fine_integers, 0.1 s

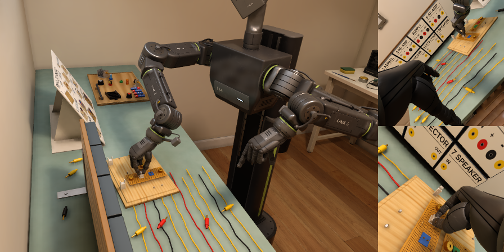R 575 70 45, 0 1 -100, 98 -18 0, 0, tips 13 31 104, 13 46 106, 5 37 56, -8 34 51, -18 33 46. L 378 361 181, 0 0 -100, -91 42 0, 60, tips 13 11 103, 13 -88 104, 5 -36 62, -9 -33 56, -18 -33 51. Base. Camera 995 784 679, -57 -67 -48, -79 61 8
57506,7000,4495,-24028,-20116,-182,0,1280,3095,10423,1349,4633,10565,515,3710,5617,-829,3352,5095,-1755,3254,4583,37766,36138,18135,-16901,26471,-56,6018,1259,1069,10313,1278,-8790,10421,536,-3628,6220,-859,-3339,5566,-1833,-3291,5056,0,0,0

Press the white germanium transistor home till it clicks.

57363,6974,3182,-23995,-20112,-69,0,1477,4840,9680,1741,2679,9693,515,3712,5451,-830,3354,4909,-1742,3305,4403,37857,36157,18093,-16902,26474,-24,6032,1322,1004,10345,1282,-8919,10372,541,-3611,6272,-834,-3340,5601,-1818,-3290,5048,-4,8,-3
